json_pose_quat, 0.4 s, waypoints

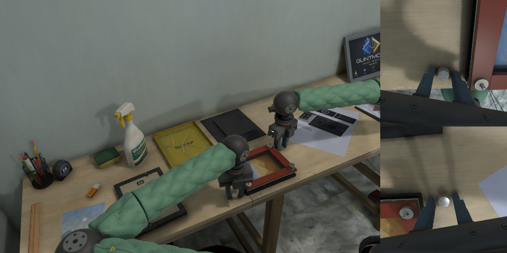R 682 -96 15, 0 0 -100, 14 -99 0, 33. L 561 193 16, 0 0 -100, -30 -95 0, 33. Camera -35 563 844, 75 -29 -60, -42 -90 -9
{"right": {"position": [0.682, -0.096, 0.015], "rotation": [0.001, 0.998, 0.070, -0.002], "gripper": 0.033}, "left": {"position": [0.561, 0.193, 0.016], "rotation": [0.002, 0.989, -0.151, 0.000], "gripper": 0.033}}

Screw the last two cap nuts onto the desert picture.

{"right": {"position": [0.683, -0.097, 0.015], "rotation": [0.000, 0.998, 0.069, -0.001], "gripper": 0.000}, "left": {"position": [0.561, 0.193, 0.015], "rotation": [0.001, 0.989, -0.147, 0.001], "gripper": 0.000}}
